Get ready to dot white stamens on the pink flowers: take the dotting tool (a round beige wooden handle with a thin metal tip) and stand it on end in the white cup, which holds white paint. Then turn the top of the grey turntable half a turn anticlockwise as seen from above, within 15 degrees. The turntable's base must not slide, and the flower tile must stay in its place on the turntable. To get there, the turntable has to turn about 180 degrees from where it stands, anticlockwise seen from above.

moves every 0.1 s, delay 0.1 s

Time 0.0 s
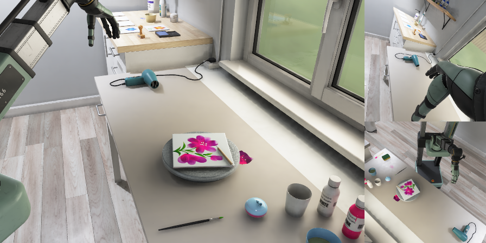C530 R430574525500600500542500591096t515488623i521606624m504606625r487607622e413536479

hold
R501500500m500498500
Ri498500500m500481499r500489501
Ri496500500m500456485r500458494
Ri495500500m502444462r502436467
Ri496500500m502457456r503447447
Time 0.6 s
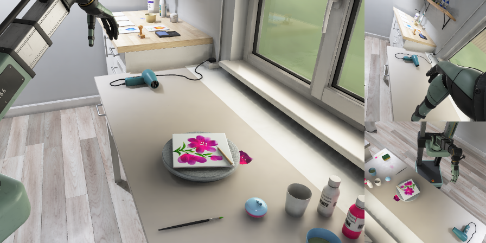C530 R430574525500600500542500591087t515488623i518605624m504574619r487580621e413536479

Rm502480467r502475456
Rr501495477
Rm500498493r500499493
Ri500497501m500500495r500500495
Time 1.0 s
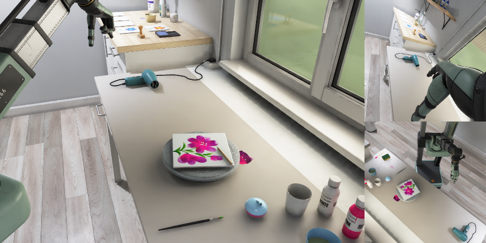C530 R430574525500600500542500591071t515488623i515605624m506543578r490539571e413536479

R505501498500501500500t500503501i500492502r500501496
R512503493500502500500t500507501i500488501
R523507486500504500500t500510501i500488500
R534512478500506500500t500511501i500489494
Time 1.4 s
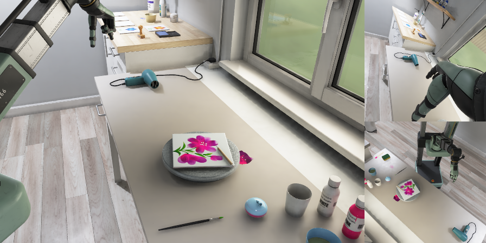C530 R433575523500600500543500590059t515494624i516593625m506543574r490540566e415537478

R544516472500508500500t500510499i500490489
R550518468500509499500t500509495i500490485
R553519466501510499500t500511488i501491487
R554520465500510499500t500511484i501491493
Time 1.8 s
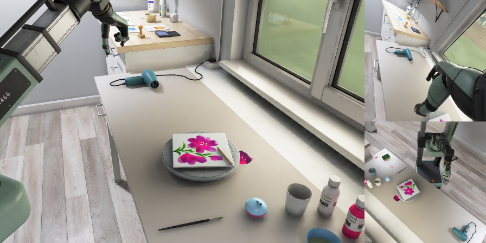C530 R446580515500600500551500586041t515506622i516580612m506543574r490540566e423541472

R555521465500510499500t500510486i501490497
R555522465500510499500t501509492i501490499
R555522465500510499500t501509497i500495500
R554523465500510499500t501510499i500495500
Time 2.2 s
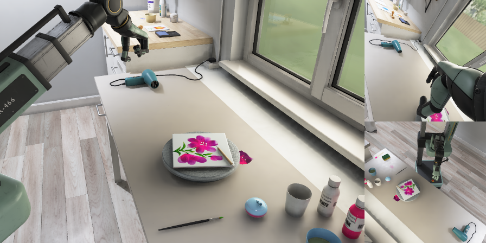C530 R466588501501600501561499579021t516520606i517568607m506543574r490540566e437549460

R554523466500510499500t500501500i500498500
R554524466500510499500t500504499i501493497m500500498r500500498
R554525466500510499500t500497500i500499500m500500501r500501500
R553526466500510499500t501502500m500500501r500500501
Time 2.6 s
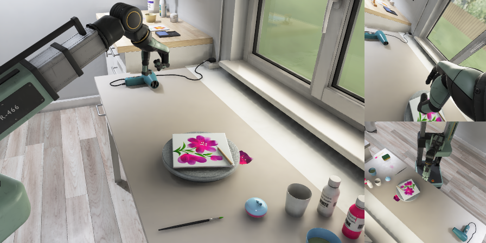C530 R484596490501600501570498572014t517525606i518564606m506543573r490540565e449555452

R552527467500510499500t501503500r500500501
R552528467500510499500
R552529467500510499500i501497499
R551529467500510499500t500507498i501492497m500500497r500500497
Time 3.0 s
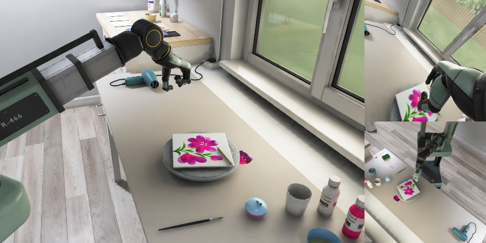C530 R499604480501600502577498564012t517527606i517566608m506543574r490540566e459561446

R550531468500510499500t500501500i500501500m500501500r501500500
R550533468500510499500i499503501m500500501r500500501
R549535469500510499500
R548538470500510499500m500500501
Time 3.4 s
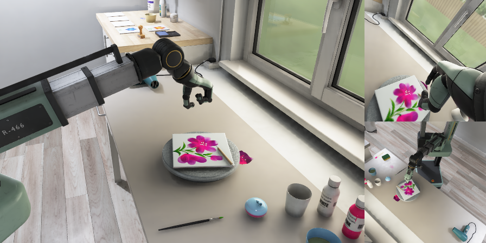C530 R516615468502600502583497555010t517529606i518565607m506543574r490540566e471569439

R545541471500510499500
R543543473500510499500
R539546475500510499500
R535550477500510499500
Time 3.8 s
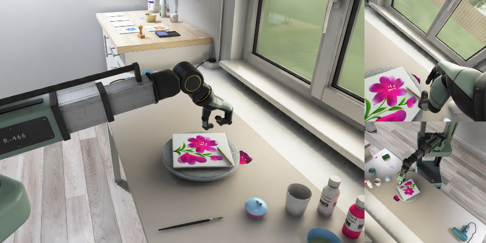C530 R533630457503600502590497544011t517529606i517566608m506543574r490540567e485584432

R528550482500508499500
R520547487500506499500
R512539493
R506531497
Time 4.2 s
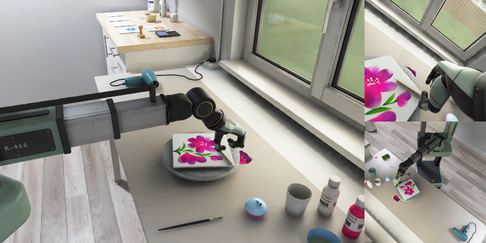C530 R541647452504600502593496537011t517529606i517566608m506543574r490540567e491597429

R503520499
hold
R500503500
hold
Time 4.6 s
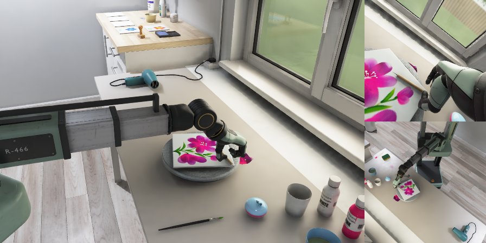C530 R542652452504600502593496537011t517529606i517566608m506543574r490540567e492601429

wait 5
R500499501
hold
hold
hold
R500501501
R501503501
R501504501
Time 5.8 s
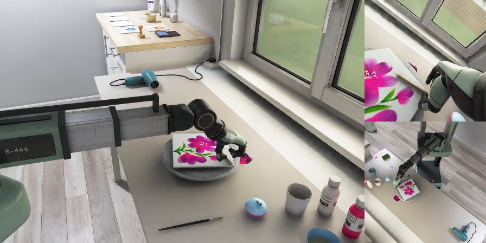C530 R542652452504600502593496537011t517529606i517566608m506543574r490540567e492602429

R501505501500500499500
R500505501
R500506501
R500506501
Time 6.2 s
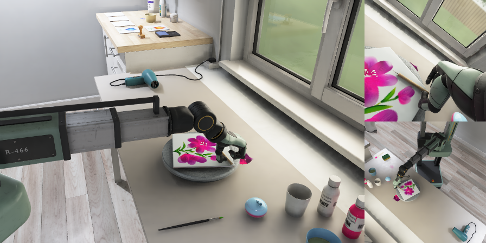C530 R542654452505600502593495537011t517529606i517566608m506543574r490540567e492603429

R500507501
R500506501
R500506500
R500505500
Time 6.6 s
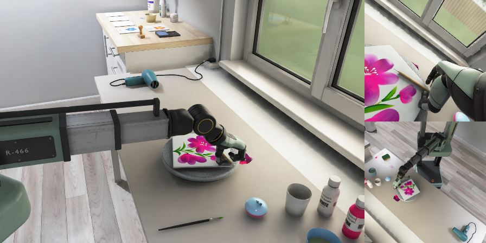C530 R542656452505600502593495537011t517529606i517566608m506543574r490540567e492605429

hold
R500499501t500499501
hold
Rt500499502i500499500
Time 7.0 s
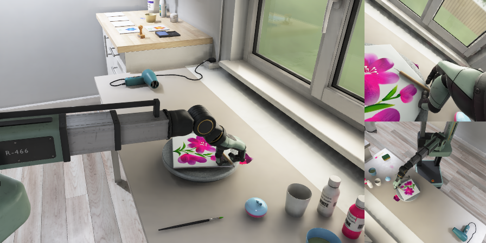C530 R542656452505600502593495537011t517529605i517566608m506543574r490540567e492605429

R500500500
Rt500499501
hold
Rt500501500i500498500
Rt500504500i500495500
hold
Rt500504500i501495500
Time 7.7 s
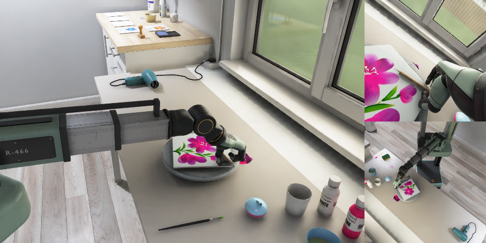C530 R542656452505600502593495537009t518530606i518564608m506543574r490540567e492605429

Ri501495500
Ri501495500
Rt500501501i501495500
Rt500502501i500495500
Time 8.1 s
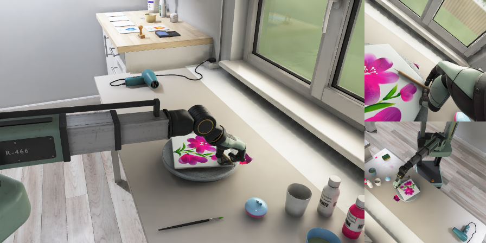C530 R542656452505600502593495537001t518534606i519558608m506543574r490540567e492605429

Rt500503500i500495500
Rt500499500i500499500
Rt500501498i500498498m500500499r500500499
Rt501503497i501496497m500500497r500500497
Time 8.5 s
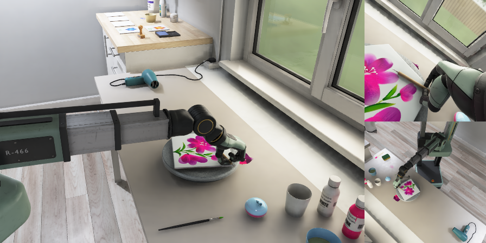C530 R542656452505600502593495537000t518535607i519554608m506543574r490540567e492605429

R500499501t501506497i501495497
R500495501m500500497r500500497
R500490501t500506498i501494497m500500497r500500497
R500485500m500500497
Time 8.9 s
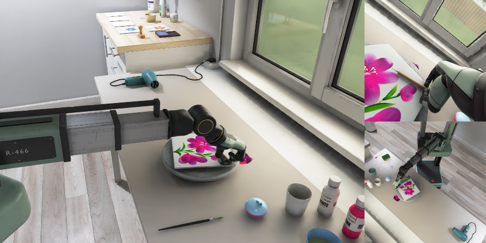C530 R542655452505600502593495537000t518536605i519554607m506543571r490540563e492604429

R500479500m500500497r500500497
R500474500m500500497r500500497
R500473501
R500481501m500500497r500501497
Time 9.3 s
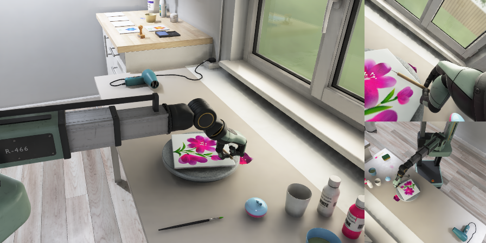C530 R542650452505600502593495537000t518536605i519553608m506544568r490540560e492600429

R500489501
Rm500500497r500501498
hold
Rm500501498r500501499
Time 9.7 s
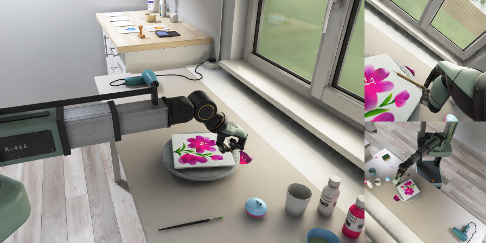C530 R542645452505600502593495537000t518536605i519553608m506544564r490541557e492596429

hold
R501495499499500500500
R504487497497500499500
R508478494492499496500
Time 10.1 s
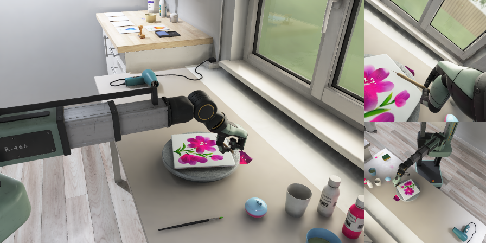C530 R542645452505600502593495537000t518536606i519553608m506545563r490542556e492596429

R513470490487498493500
R518467486482497491500
R522467483480497490500
R525470480479497490500
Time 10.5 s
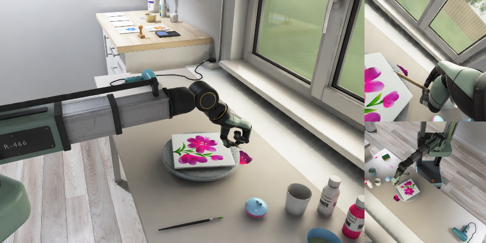C530 R546636448511599490592494539000t518536606i519553608m506545563r490542556e493589431

R527474478479497490500
R529478476478497490500
R530482474478497489500
R531485473478497489500
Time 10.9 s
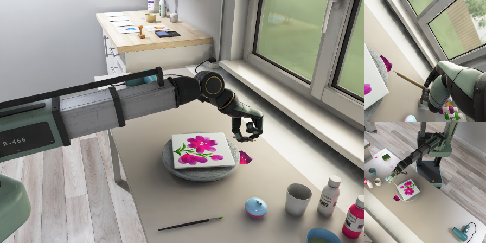C530 R556626439524590464589494544000t518536606i519553608m506545563r490542556e498583433

R532487473479497489500
R533490472479497489500
R533492472479497489500
R533495471479497489500
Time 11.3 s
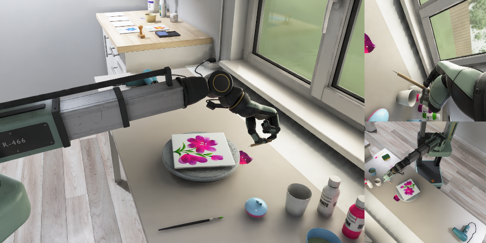C530 R566622430534578447587494548000t518536606i519553608m506545563r490542556e502584433

R533497471479497489500
R533500471479497489500
R533502471479497490500
R533504471479497490500
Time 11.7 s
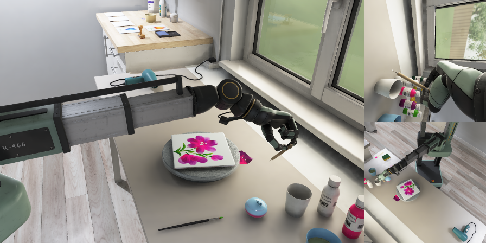C530 R577620419544559432585496552000t518536606i519553608m506545563r490542556e509590430

R532507472480498490500
R527508476484498492500
R521507481489499494500
R513504488
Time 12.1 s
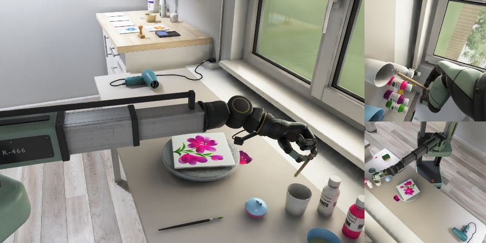C530 R588621409551537422583500555000t518536606i519553608m506545563r490542556e516599426

hold
hold
hold
R500500500
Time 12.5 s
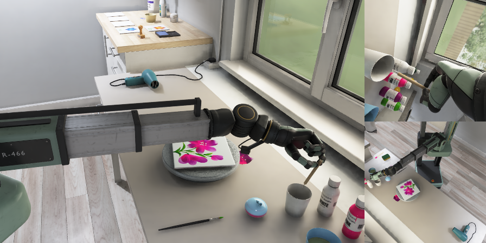C530 R592622406553532421583500556000t518536606i519553608m506545563r490542556e519602424

R500506500
R499513500
R498523500
R498530500500499500500
R498534500
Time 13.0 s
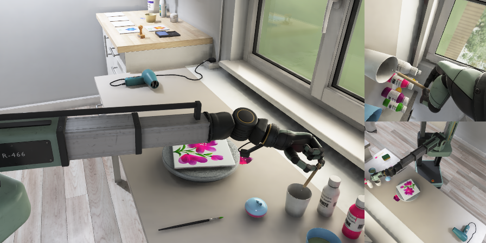C530 R592626406553532421583500556000t518536606i519553608m506545563r490542556e518605424

R499534500
R499529500
R499525500
R499519500
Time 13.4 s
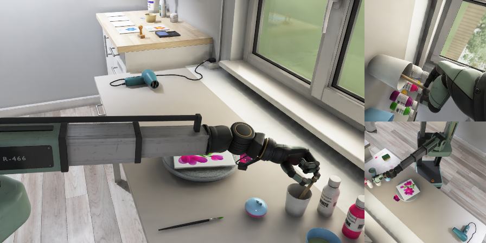C530 R591637406553532422583500556000t518536606i519553608m506545563r490542556e518615423

R500514500t500504499i501495497r500501500
R500508501t500501500i500498499r500501500
R500504501t500499500i500501500r500499500
Rr500499500
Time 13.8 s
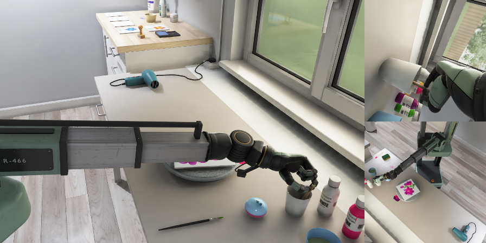C530 R591643406553532422583500556000t517536606i519554608m506545563r490543556e518620423

Rt500499500i500501500
Rt500498500i500502500
Rt500496500i499504500m500500501
Rt500493500i499509499m500499505r500499505
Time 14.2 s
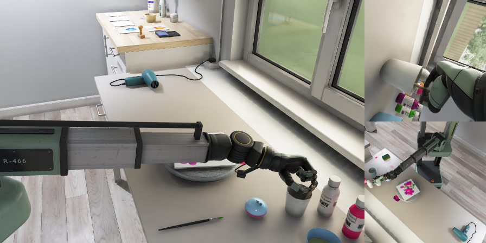C530 R591643406553532422583500556001t517534606i519555608m506545563r490542556e518620423

Rt500493502i499509500m500500506
Rt500499501i500503500m500500506r500500507
R497495504t500499500i500503500m500500506r500499505
R493490510t499497500i499505500m500499505r500499504
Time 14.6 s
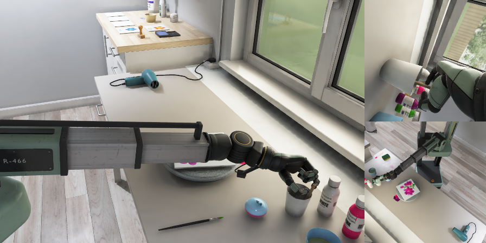C530 R591643406553532422583500556010t517528607i518563608m506544569r490541562e518620423

R487480518503501503500t499492500i499509500r500499503
R481472526508502507500t499491501i498510500m500500502
R476468532513503512500t499490502i499511500
R472470535515504515500t497488507i498511505
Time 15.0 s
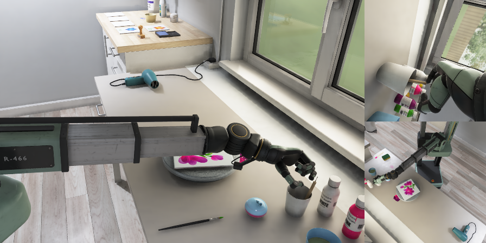C530 R587637412551538423583501555022t516521607i517573608m506543574r490540566e514609429

R469475538517504516500t498488512i499511511
R467479540517504516500t499488514i499511515
R466483540518504517500t502490511i500507512
R466487540517504517500t501490506i500507507
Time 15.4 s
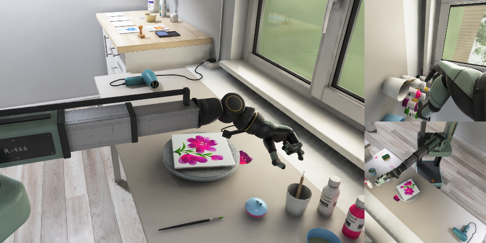C530 R576630424539560430585505552045t514506621i515588621m506544574r490540566e510594436

R466491540517504517500t502490502i500508502
R465495540517505517500t500489500i500512500
R465499539518505517500t501490498i501512498
R466502539518505517500t499493498
